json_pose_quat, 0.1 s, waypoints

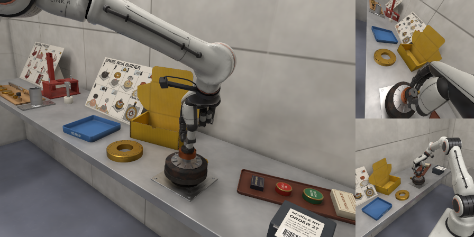R 619 -381 945, -1 0 -100, 80 61 -1, 31, tips 21 40 176, 34 93 178, 9 93 178, -14 59 81, -31 59 73. Camera -5 -717 1285, 80 49 -36, 54 -84 7
{"arm": {"position": [0.619, -0.381, 0.945], "rotation": [0.005, -0.444, -0.896, 0.002], "gripper": 0.031, "thumb": [0.021, 0.040, 0.176], "index": [0.034, 0.093, 0.178], "middle": [0.009, 0.093, 0.178], "ring": [-0.014, 0.059, 0.081], "little": [-0.031, 0.059, 0.073]}}

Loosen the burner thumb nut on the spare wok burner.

{"arm": {"position": [0.619, -0.381, 0.946], "rotation": [-0.003, -0.532, -0.847, 0.002], "gripper": 0.037, "thumb": [0.021, 0.037, 0.176], "index": [0.034, 0.095, 0.178], "middle": [0.009, 0.097, 0.178], "ring": [-0.014, 0.058, 0.089], "little": [-0.031, 0.058, 0.077]}}
